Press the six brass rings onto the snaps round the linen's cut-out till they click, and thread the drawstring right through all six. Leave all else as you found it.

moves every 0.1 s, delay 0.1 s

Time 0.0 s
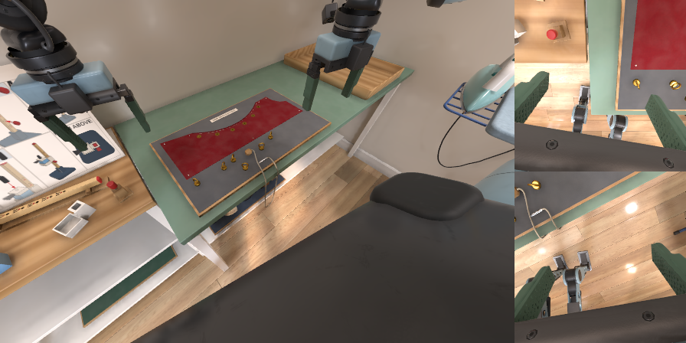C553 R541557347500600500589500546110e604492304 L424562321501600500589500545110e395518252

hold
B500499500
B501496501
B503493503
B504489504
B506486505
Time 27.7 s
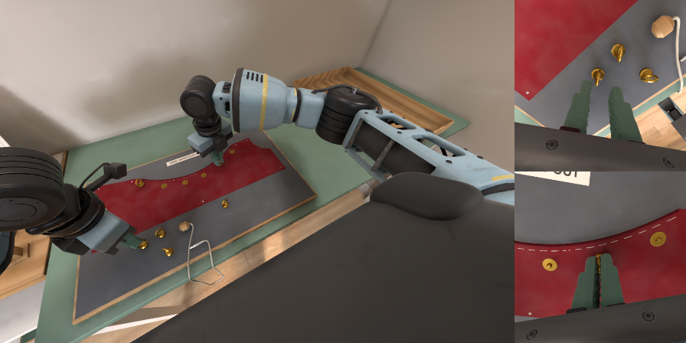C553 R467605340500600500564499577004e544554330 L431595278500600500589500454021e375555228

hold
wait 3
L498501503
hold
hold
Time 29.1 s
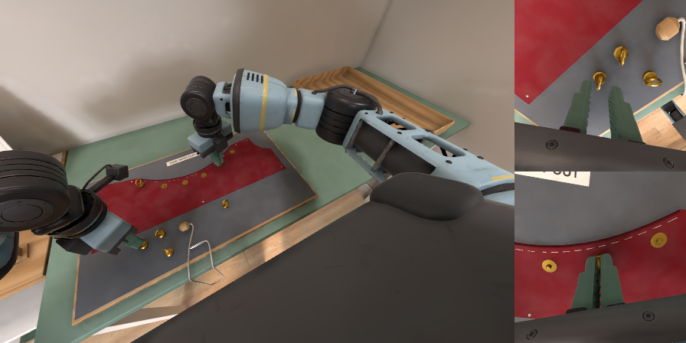C553 R468605340500600500564500577004e544554329 L430598278500600500589500454021e375556227

R500498501 L500518500
R500498500 L500514500500500500479
L500508500
R500497500 L500504499
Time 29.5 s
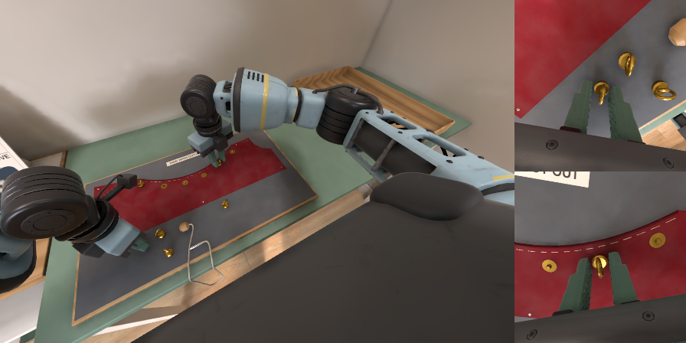C553 R468605340500600500564500576021e545554329 L430605278500600500588500453014e376560225

R500487500500498500500
R500475499500496500500
R500474495500489500500
R502481491500481500500e502486503 L500500500
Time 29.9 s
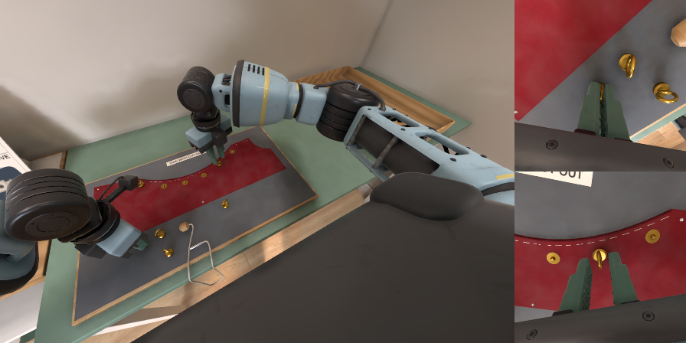C553 R468599339500600500562500578021e544551330 L430606278500600500588500453004e376560225

R504490486500475500500e505493502 L500488500500499500500
R505496481499473500500e506499501 L500474501500498500500
R505500477499470500500e505500501 L500471514500492500500
R506502475500469500500 L499479531499485500500e509484525
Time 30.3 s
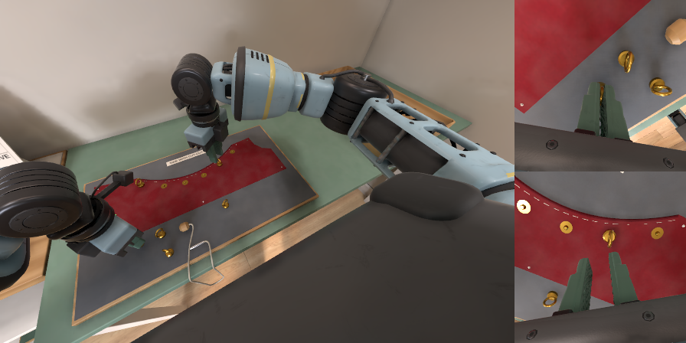C553 R469593334500600500532500595021e546548330 L430600278500600501589500454004e376558226

R506502475500469500500 L498488547499481500500e513481531
R507502476500469500500 L498496555500480500500e518486534
R506502475499468500500 L498501555501480500500e522493534
R506501475499468500500 L498502554501481500500
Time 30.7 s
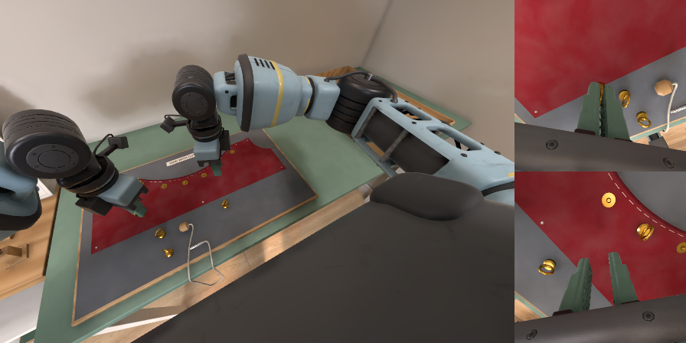C553 R472594323500600501485499599021e548548331 L430594296500600499598499479004e381551239

R506501476500470500500 L498502548501483500500
R506502477500471500500 L498502541501485501500
R505501478500473500500 L499501525501491501500
R505501479499474499500 L499501510
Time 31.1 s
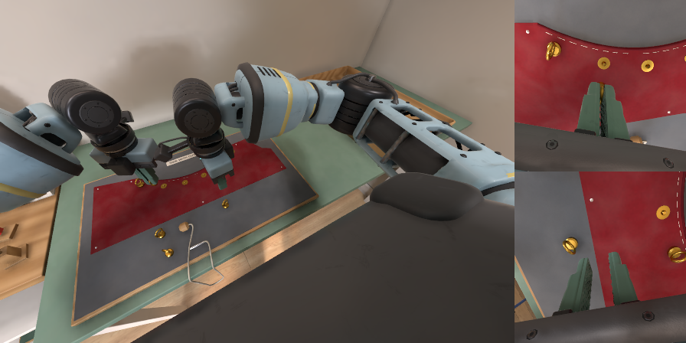C553 R474594312500600501443499582021e549549331 L429595317500600499600500505004e392549251

R504501482499477499500 L499501501
R503501485500481500500e499497500
R502500491500488500500
R501500497
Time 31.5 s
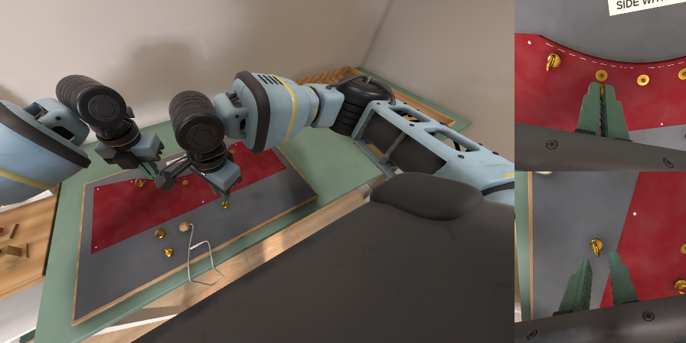C553 R476595304500600500418500557021e548549331 L429595319500600500600500507004e393549253

hold
hold
hold
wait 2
L501499499
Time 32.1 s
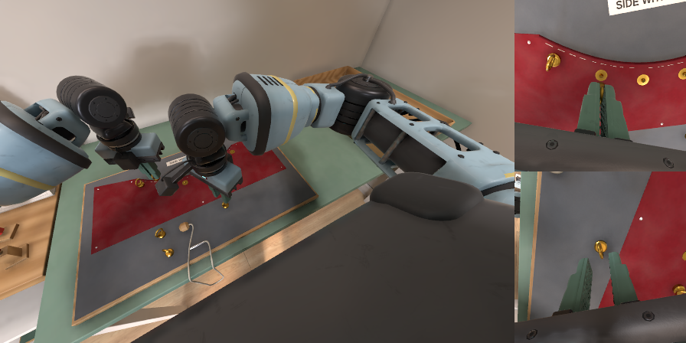C553 R476595303501600500416500554021e548548331 L429595319500600500600500507004e393550253

hold
hold
hold
L500506500
L501513501
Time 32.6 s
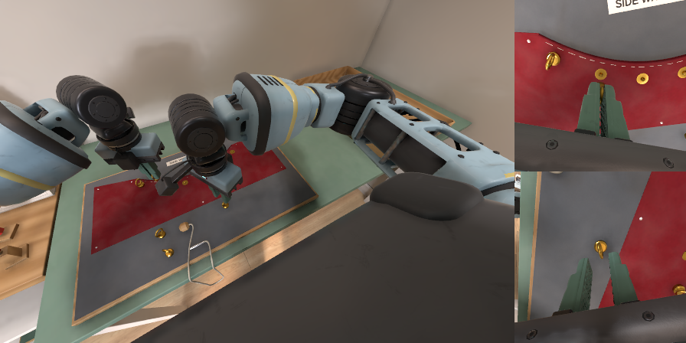C553 R476595303501600500416500554021e548548331 L429595319500600500600500507004e393549253

L501518501
L500518501
L500515500
L500511500
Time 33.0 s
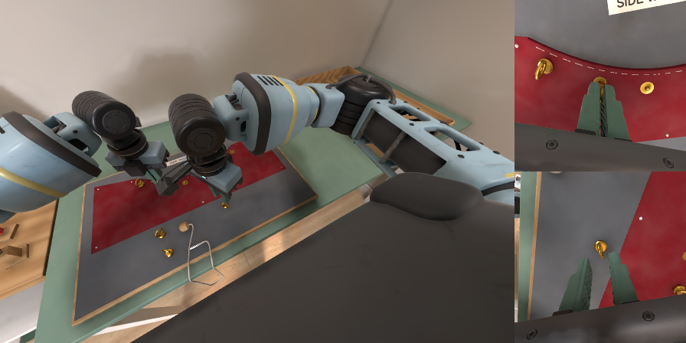C553 R476595303501600500416500554021e548548331 L429602319500600500600500507004e394553252

L500508500
L500508500
L500509500
L500513500
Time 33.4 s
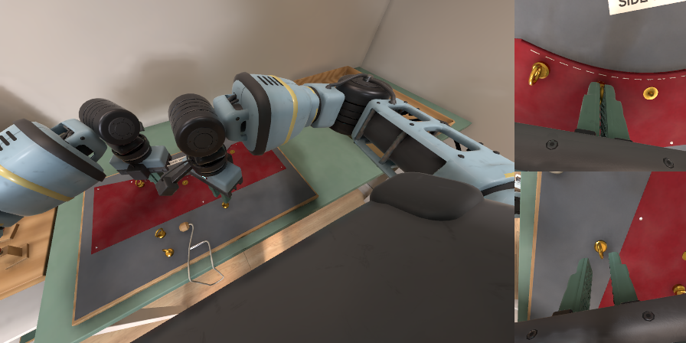C553 R476595304501600500416500554021e548548331 L429605320500600500600500507004e394555252

L500516500
L500518500
L500518499
hold
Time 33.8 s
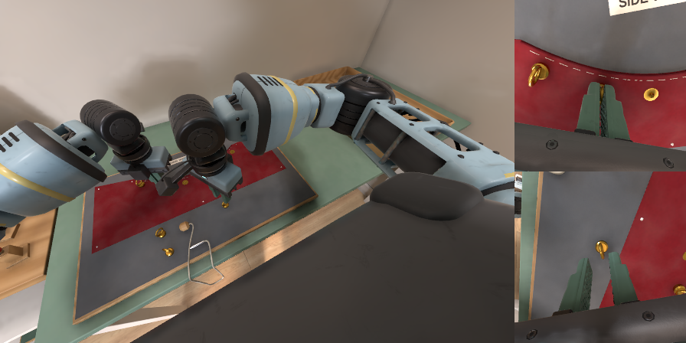C553 R476595304501600500416500554021e548549331 L429606320500600501600500507004e394555253

hold
R499507502 L500509499
R499514502 L500502499
R500518501 L500500499
R501519500 L500499499500500500517
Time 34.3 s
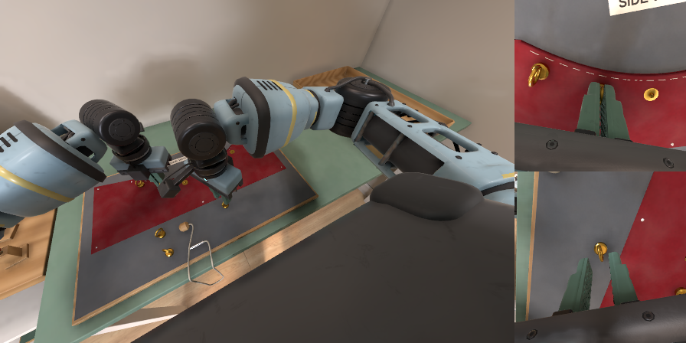C553 R476598304501600500416500554021e548550330 L429605320500600500600500507004e394555252

R501516500
R500512500500500500479 L500498500
R500507500
R500504500 L501495500e499494501
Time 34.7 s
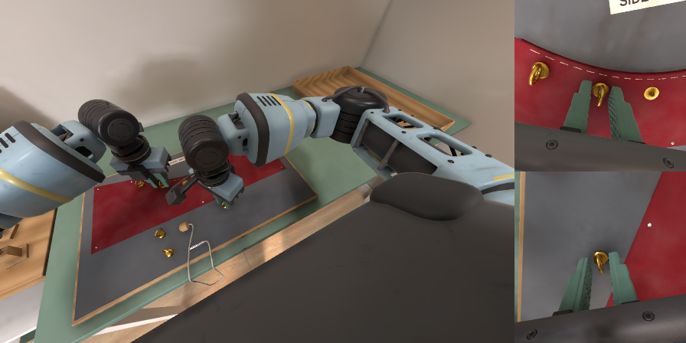C553 R476605304501600500416501554017e549554330 L429605319500600501600500507021e394555252

L501479497499502500500e497486501
R500501500 L500466491499505500500
L500473469500511500500
R500498500 L499488446500517500500
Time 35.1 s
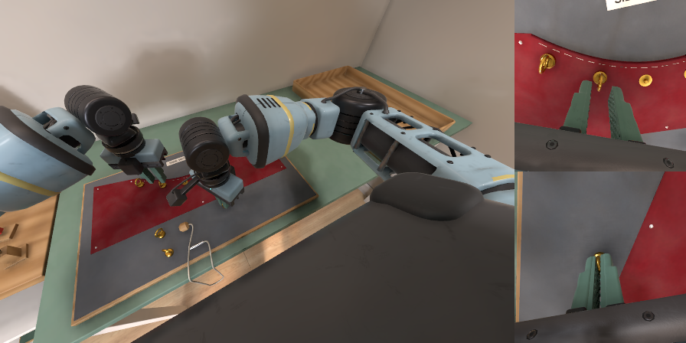C553 R476605303501600500416501554004e549554330 L429596318500600500600500504021e392550252

R500487500500501500500 L499498435500520500500
R500474501500504500500 L500501434500520500500e471502458
R500472507500512500500 L501502441499517500500e477499463
R500478515500521500500 L501502451499514500500
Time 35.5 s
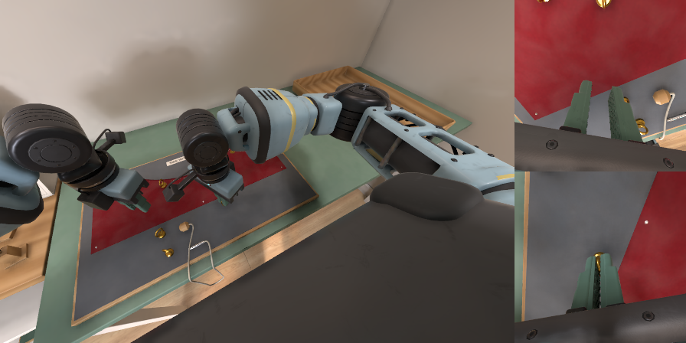C553 R476599304500600500417500556004e549551330 L429593292499600501597501477021e379551236

R500488526500527500500 L500502472499508499500
R500496535500529500500 L500501490499503499500
R500500539501530500500e510495502
R501502540501531500500
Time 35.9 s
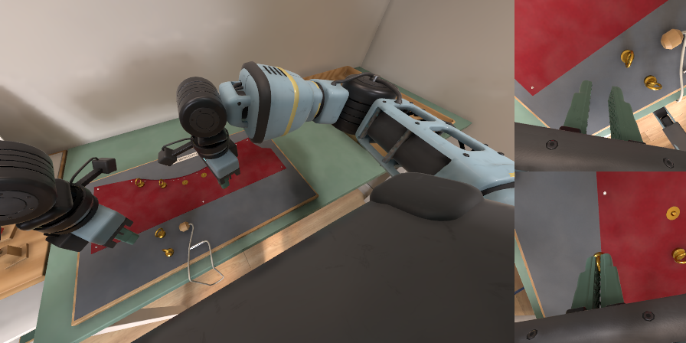C553 R476593314500600500443501582004e552548331 L429594279500600501593500464021e374551227

R501501540501532500500
R500501540500532500500
R500501539500531500500
R500501537500529500500
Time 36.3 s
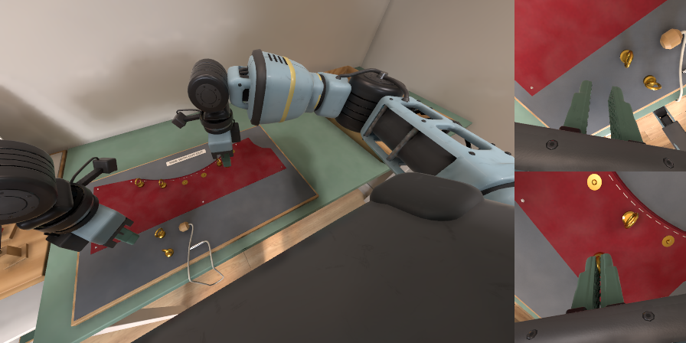C553 R477594332501600500488500599004e554547331 L429593279500600500593500464021e374551227

R500500535501528500500
R500500531501525500500
R500500528501522500500
R500500523500518500500
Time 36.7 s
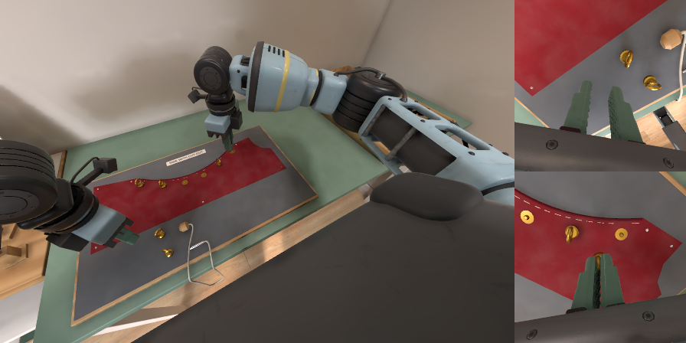C553 R477594347501600500530500595004e552547331 L429593279500600500593500464021e374551227

R500500514500511500500
hold
hold
hold
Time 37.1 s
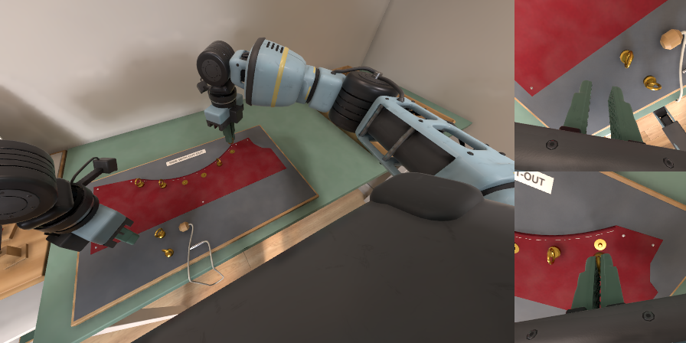C553 R477594353501600500547500588004e551547331 L429594279500600500593500464021e374551227

R500507500e501499500 L510502505
R500514500 L519503510
R501518501 L523503512
R501519501 L521502511
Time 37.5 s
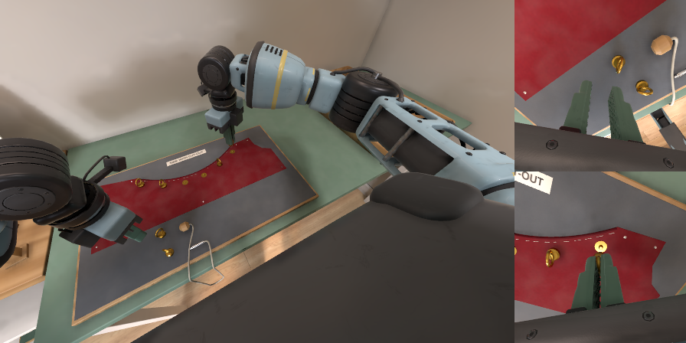C553 R477597353501600500546500589004e551548331 L433594281500600500593500464021e377552231

R500516500 L513501507
R500512499
R499508500 L500500500
R499508500
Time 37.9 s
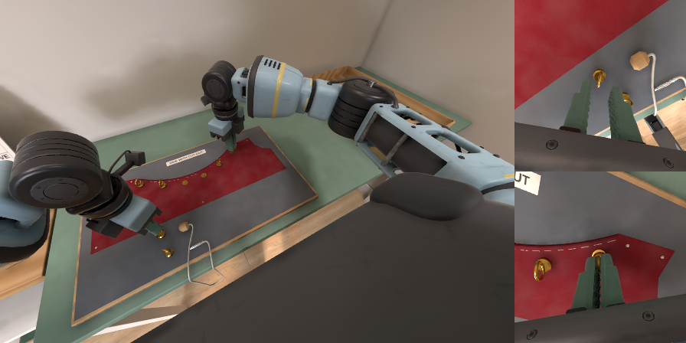C553 R477604353501600500546500589004e551551331 L439595284500600500593500464021e380553237

R500510500
R501514500
R501517500500500500500
R501519500
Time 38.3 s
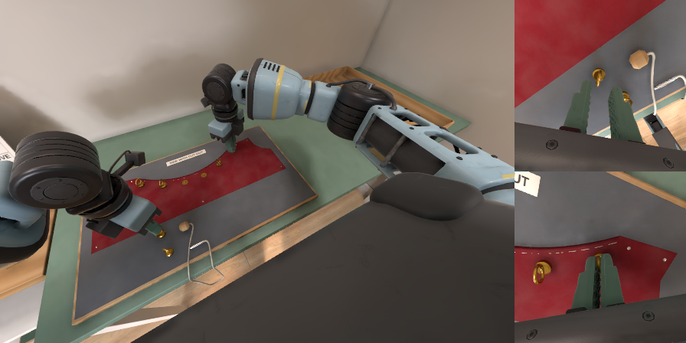C553 R477605354500600500546500589004e551552331 L439595284500600500593500464021e380553237

hold
hold
hold
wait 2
L499501504
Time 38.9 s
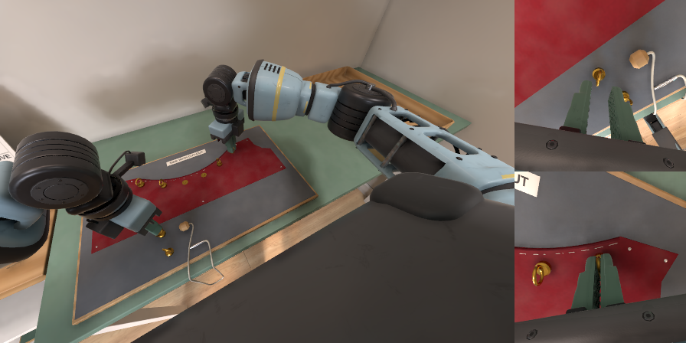C553 R477605354499600501546499589004e551553331 L439595284500600500593500464021e380553237

hold
hold
hold
R501509500 L499507502
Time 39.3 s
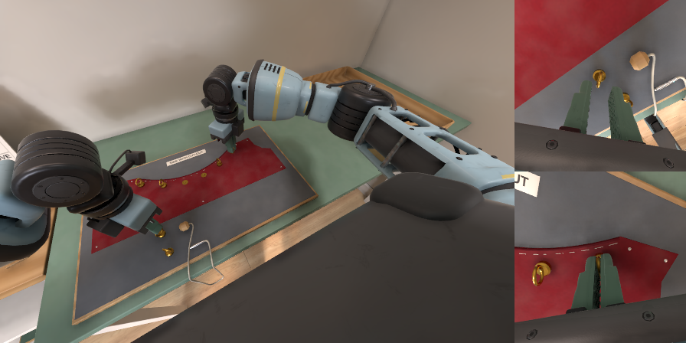C553 R477605354499600501546499589004e551553331 L439595285500600500593500464021e380553238

R501502500 L499514502
R501500500 L499519501499501500500
R501499500499500499517 L499519500
L500516500
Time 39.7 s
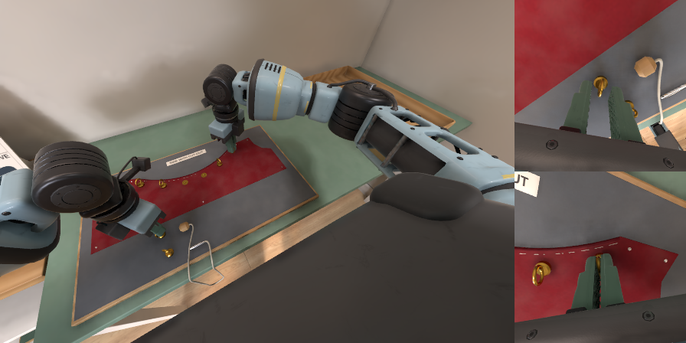C553 R477605353500600501546500589004e552552330 L439601285500600499593500463021e381555236

R501498500 L500512500501500500479
R500498500 L500507500
R499495500 L500504500
R500482499500498500500
